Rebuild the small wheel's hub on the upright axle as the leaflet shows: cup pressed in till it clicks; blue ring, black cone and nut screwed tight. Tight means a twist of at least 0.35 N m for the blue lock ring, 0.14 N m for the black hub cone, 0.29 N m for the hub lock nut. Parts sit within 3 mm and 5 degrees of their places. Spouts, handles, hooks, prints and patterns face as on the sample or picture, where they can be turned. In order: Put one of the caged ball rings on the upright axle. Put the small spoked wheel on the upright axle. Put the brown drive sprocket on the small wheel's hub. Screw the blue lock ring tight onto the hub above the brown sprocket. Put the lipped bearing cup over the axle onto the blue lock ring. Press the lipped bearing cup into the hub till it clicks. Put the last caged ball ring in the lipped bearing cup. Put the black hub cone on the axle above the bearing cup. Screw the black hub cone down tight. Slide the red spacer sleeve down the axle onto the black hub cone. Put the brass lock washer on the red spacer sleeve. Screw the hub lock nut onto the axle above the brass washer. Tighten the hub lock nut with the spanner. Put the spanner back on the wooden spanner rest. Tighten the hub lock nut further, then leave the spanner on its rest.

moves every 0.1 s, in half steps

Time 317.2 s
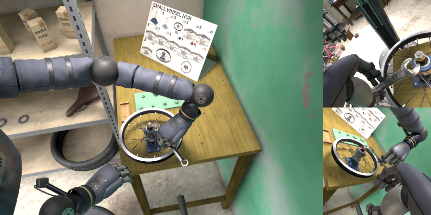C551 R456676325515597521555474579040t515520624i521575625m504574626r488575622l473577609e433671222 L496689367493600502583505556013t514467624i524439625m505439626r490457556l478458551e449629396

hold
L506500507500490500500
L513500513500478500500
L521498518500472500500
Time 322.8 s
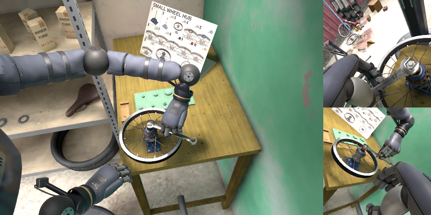C551 R456676325515597521555474579040t515520624i521575625m504574626r488575622l473577609e433671222 L497689378494600501548502588011t515466624i523440625m506440625r490457556l478458551e439631410

L493498487500516500500
L493498487500516500500
L493498489500516500500
L493498489500516500500
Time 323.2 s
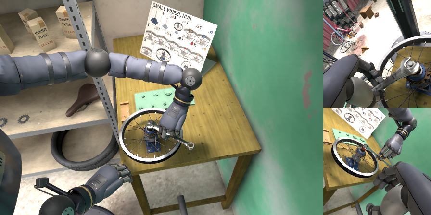C551 R456676325515597521555474579040t515520624i521575625m504574626r488575622l473577609e433671222 L495689376494600501558502581011t515466624i523440625m506440625r490457556l478458551e440631408

L493498489500516500500
L491498490500516500500
L491498490500516500500
L491498490500516500500
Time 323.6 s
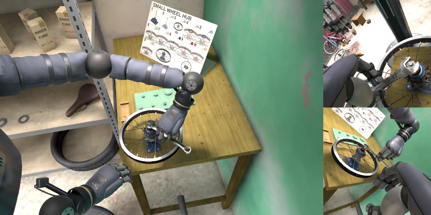C551 R456676325515597521555474579040t515520624i521575625m504574626r488575622l473577609e433671222 L494689374495600502568502573011t515466624i523440625m506440625r490457556l478458551e442631406

L491498490500516500500
L490498490500516500500
L490498490500516500500
L490498490500516500500
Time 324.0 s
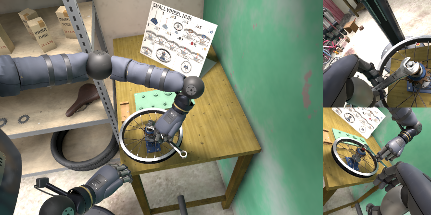C551 R456676325515597521555474579040t515520624i521575625m504574626r488575622l473577609e433671222 L492689372495600502576502564011t515466624i523440625m506440625r490457556l478458551e442631405

L490498492500516500500
L490498492500516500500
L490498492500516500500
L490500494500512500500
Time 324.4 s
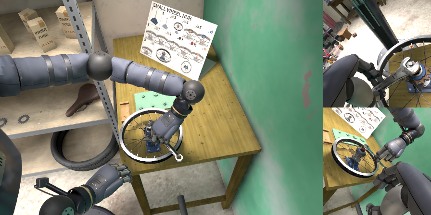C551 R456676325515597521555474579040t515520624i521575625m504574626r488575622l473577609e433671222 L491689371495600503584502555011t515466624i523440625m506440625r490457556l478458551e443631404

hold
L498498499
hold
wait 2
L500498500500498500500
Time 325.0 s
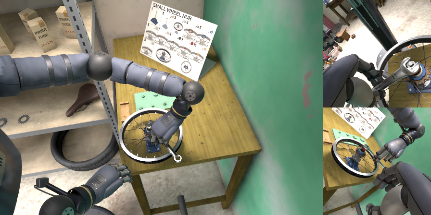C551 R456676325515597521555474579040t515520624i521575625m504574626r488575622l473577609e433671222 L490689371495600503584502554011t515466624i523440625m506440625r490457556l478458551e443631404

hold
hold
L500500502500496500500t501475490i499513495m499511495
L503500503500492500500t501479493i499511497m500509497
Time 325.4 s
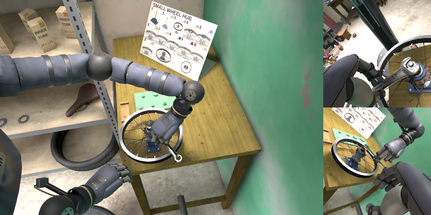C551 R456676325515597521555474579040t515520624i521575625m504574626r488575622l473577609e433671222 L491689371495600503583503556011t514466624i523440625m506440625r490457556l478458551e443631404

Lt501483494i499509497m500507497
L500498502500498500500t500485495i499508497m500507497
Lt500486495i499507497m499506497e502494501
Lt500487496i499507498m500506498
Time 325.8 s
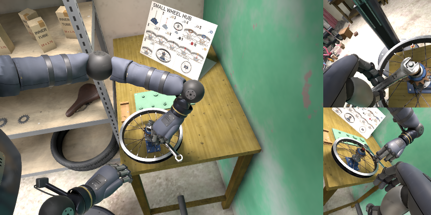C551 R456676325515597521555474579040t515520624i521575625m504574626r488575622l473577609e433671222 L491689371495600503582503558012t514466624i524439625m506440625r490457556l478458551e443631404

Lt500488496m500505498
Lt500489497i499506498
L505498497
L510498491t500490497
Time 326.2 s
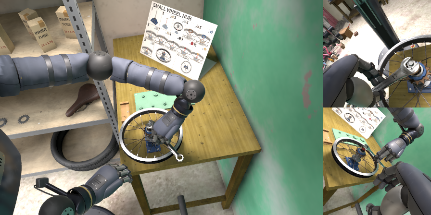C551 R456676325515597521555474579040t515520624i521575625m504574626r488575622l473577609e433671222 L492689371495600503582503558012t514467625i524439625m506440625r490457556l478458551e443630403

L512498489
L514498489m500504498
L518498488
L519498485
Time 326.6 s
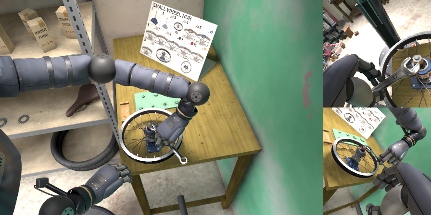C551 R456676325515597521555474579040t515520624i521575625m504574626r488575622l473577609e433671222 L495689368495600502582503558012t514467625i524440625m506439625r490457556l478458551e446630399

L512498489t501490497
hold
hold
hold
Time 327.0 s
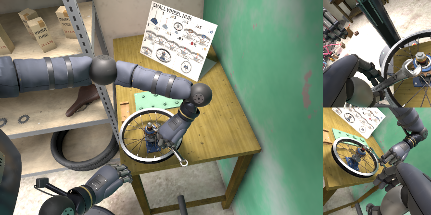C551 R456676325515597521555474579040t515520624i521575625m504574626r488575622l473577609e433671222 L496689367495600503582503558013t514467625i524440625m506439625r490457556l478458551e448629397

L506500507500490500500
L513500513500478500500
L519498518500470500500
L521498522500466500500
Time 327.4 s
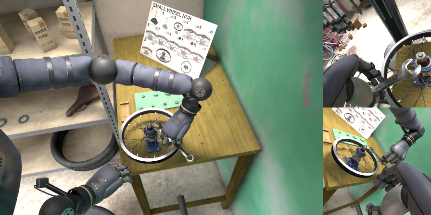C551 R456676325515597521555474579040t515520624i521575625m504574626r488575622l473577609e433671222 L499689370494600502570503571013t514467625i524440625m506439625r490457556l478458551e447629398

L522498524500464500500
L522500524502464500500
L518500527502464500500
L515498529500464498500t503490497i499505499m499506498
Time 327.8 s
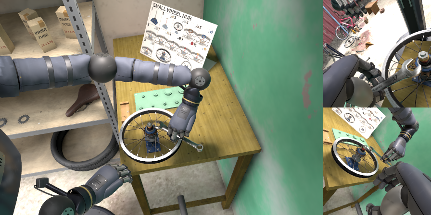C551 R456676325515597521555474579040t515520624i521575625m504574626r488575622l473577609e433671222 L504689376494600501548502588013t514467625i524440625m506439625r490457556l478458551e446629400

L512498534500462498500
L510498535500464500500e480496529
L506498534500464500500e479496534
L504498534502464500500t500489497m500504498
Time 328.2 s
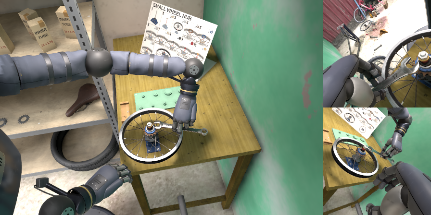C551 R456676325515597521555474579040t515520624i521575625m504574626r488575622l473577609e433671222 L506689383494600499521502598013t516467625i524439626m506440625r490457556l478458551e442629406

L501498533502464500500
L497498533500464498500
L495498532500468498500
L496498528500472500500
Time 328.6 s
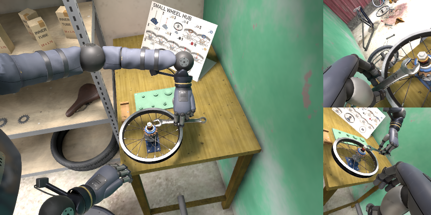C551 R456676325515597521555474579040t515520624i521575625m504574626r488575622l473577609e433671222 L505689391495600498496501600013t515467625i524439626m506440625r490457556l478458551e434630414

L498498519500478500500
L497498513500484500500
L497498507500492500500
hold
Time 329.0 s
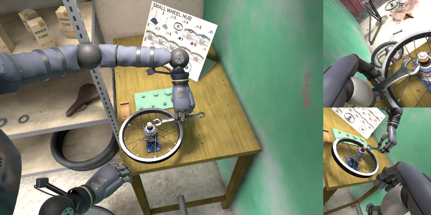C551 R456676325515597521555474579040t515520624i521575625m504574626r488575622l473577609e433671222 L505689393495600498486502599013t515467625i524439626m506439625r490457556l478458551e430631417

hold
L489498498
L479498497
L476498495498500500500
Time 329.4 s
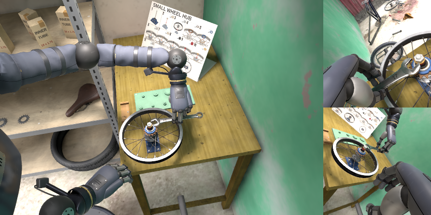C551 R456676325515597521555474579040t515520624i521575625m504574626r488575622l473577609e433671222 L502689393495600498486502599013t515467625i524439626m506439625r490457556l478458551e428631419

L478498493
L482498492
L484498491
L488500494
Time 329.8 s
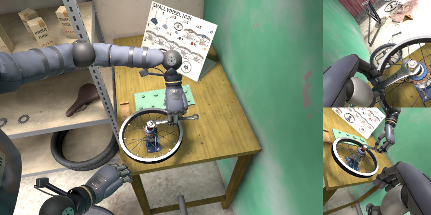C551 R456676325515597521555474579040t515520624i521575625m504574626r488575622l473577609e433671222 L498689391495600497486502599013t515467625i523439626m506439625r490457556l478458551e424632422

hold
hold
L500498498500502500500t501487496i499507497m500505498
L499498494500508500500t502478492i498512496m500510496
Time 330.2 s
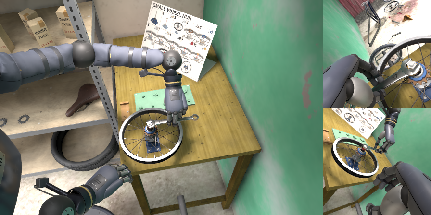C551 R456676325515597521555474579040t515520624i521575625m504574626r488575622l473577609e433671222 L498689391494600497487502599012t515467625i523439625m506440625r490457556l478458551e424632422

L500498492500514500500t503472489i498514495m500512495
L502498489500516500500t503472488m499512494
L501498487500516500500i498515494m499513494
L501498487500516500500
